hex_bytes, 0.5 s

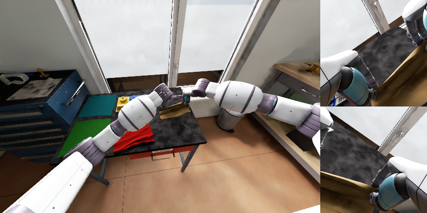R 200 578 612, 0 100 0, -15 0 99, 0, tips 22 53 150, 30 72 153, 6 66 152. L 21 575 565, 0 100 -1, 14 -1 -99, 0, tips 16 -48 151, 26 -63 155, 7 -68 151. Base. Head -10 45. Camera 1426, 0 71 71, 100 0 0

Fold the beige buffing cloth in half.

80385B8CE800800800FF78008008008008008008008008007FF786907800800800FFF800800800800800800800800800800800800800800
